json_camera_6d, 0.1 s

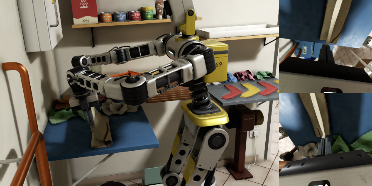R -240 44 1413, 22 92 33, -96 26 -8, 2. L -201 123 1171, 22 92 33, 96 -26 8, 2. Base. Camera 588, -5 -95 -31
{"right": {"position": [-0.240, 0.044, 1.413], "rotation": [0.155, 0.303, -0.940, -0.964, 0.256, -0.076], "gripper": 0.002}, "left": {"position": [-0.201, 0.123, 1.171], "rotation": [-0.155, -0.301, 0.941, 0.964, -0.256, 0.077], "gripper": 0.002}, "base": [0.000, 0.000, 0.000]}

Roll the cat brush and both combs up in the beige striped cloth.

{"right": {"position": [-0.255, 0.060, 1.417], "rotation": [0.155, 0.297, -0.942, -0.957, 0.281, -0.069], "gripper": 0.001}, "left": {"position": [-0.217, 0.139, 1.174], "rotation": [-0.155, -0.294, 0.943, 0.957, -0.281, 0.070], "gripper": 0.000}, "base": [0.000, 0.000, 0.000]}
